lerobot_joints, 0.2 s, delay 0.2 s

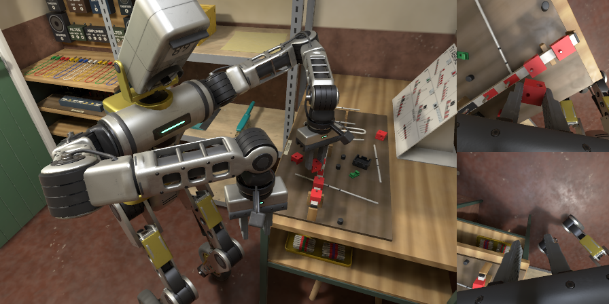R joints 116 19 -102 85 -65 89 96, 455 -50 1010, 0 0 -100, -54 -84 0, 35. L joints 130 63 -124 117 -74 85 28, 379 277 949, 0 0 -100, -34 -94 0, 29. Torso joints 336. Base. Camera 743 -359 1547, -60 52 -61, 68 73 -5
{"right_j1.pos": 116.5, "right_j2.pos": 18.8, "right_j3.pos": -102.2, "right_j4.pos": 85.0, "right_j5.pos": -64.9, "right_j6.pos": 89.3, "right_j7.pos": 95.9, "right_grip.pos": 32, "left_j1.pos": 129.9, "left_j2.pos": 62.8, "left_j3.pos": -123.6, "left_j4.pos": 117.2, "left_j5.pos": -73.6, "left_j6.pos": 84.6, "left_j7.pos": 28.4, "left_grip.pos": 26, "t1.pos": 335.9, "forward.pos": 0.0, "left.pos": 0.0, "turn_left.pos": 0.0}

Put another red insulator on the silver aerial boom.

{"right_j1.pos": 116.4, "right_j2.pos": 18.8, "right_j3.pos": -102.2, "right_j4.pos": 85.1, "right_j5.pos": -64.9, "right_j6.pos": 89.2, "right_j7.pos": 95.9, "right_grip.pos": 32, "left_j1.pos": 129.5, "left_j2.pos": 67.6, "left_j3.pos": -123.6, "left_j4.pos": 115.3, "left_j5.pos": -75.9, "left_j6.pos": 87.6, "left_j7.pos": 62.1, "left_grip.pos": 0, "t1.pos": 336.4, "forward.pos": 0.0, "left.pos": 0.0, "turn_left.pos": 0.0}
